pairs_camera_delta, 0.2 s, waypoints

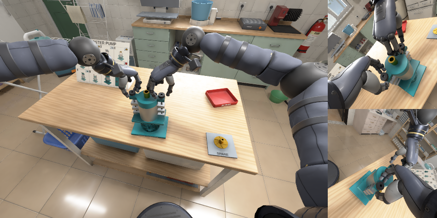R -10 -62 524, 0 67 74, -99 9 -8, 35, tips 16 21 124, 24 72 125, 7 71 125, -10 41 59, -22 40 53. L -133 -73 534, -1 68 73, -62 57 -54, 32, tips 16 -23 124, 24 -71 125, 6 -71 125, -10 -41 59, -22 -40 54. Base. Head -6 48. Camera 586, 0 -67 -74

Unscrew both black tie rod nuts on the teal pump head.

R: position x=+0 y=+1 z=+0 rotation rx=+0.0 ry=+13.1 rz=+15.1 grip=-1 thumb thumb_x=-1 thumb_y=+1 thumb_z=+0 index index_x=+0 index_y=+0 index_z=+0 middle middle_x=+0 middle_y=+0 middle_z=+0 ring ring_x=+0 ring_y=-1 ring_z=+5 little little_x=+0 little_y=-1 little_z=+3 | L: position x=+0 y=-1 z=+0 rotation rx=+0.0 ry=+13.5 rz=+14.1 grip=+1 thumb thumb_x=+0 thumb_y=+0 thumb_z=+0 index index_x=+0 index_y=+0 index_z=+0 middle middle_x=+0 middle_y=+0 middle_z=+0 ring ring_x=+0 ring_y=+1 ring_z=+4 little little_x=+1 little_y=+0 little_z=+3 | base forward=+0 left=+0 turn_left=+0.0
